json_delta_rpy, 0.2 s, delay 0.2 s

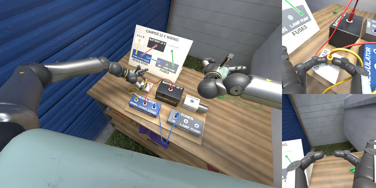R 640 -257 296, 92 -36 -17, -37 -93 -4, 24, tips 0 -21 129, 23 101 131, 0 20 130, -23 102 129. L 610 87 77, 17 -82 -55, -98 -20 0, 9, tips 0 15 128, 23 -104 128, 0 -11 131, -23 -104 128. Base. Head 13 56. Camera 125 16 678, 54 12 -83, 22 -98 0

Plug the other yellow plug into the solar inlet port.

{"left": {"position": {"x": -0.4, "y": 0.4, "z": -3.0}, "grip": 0.00}}
